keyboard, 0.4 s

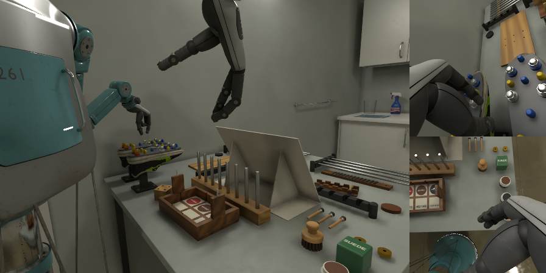R -20 -8 393, -68 66 32, 71 69 10, 96, tips 15 -12 123, 21 106 124, 4 106 125. L -287 162 1063, 0 100 0, -42 0 -91, 12, tips 15 -27 124, 15 -67 126, 6 -43 74. Base. Camera 416, -1 18 98, 100 4 0

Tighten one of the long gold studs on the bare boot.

L> a7 f13 s37 e11 x1
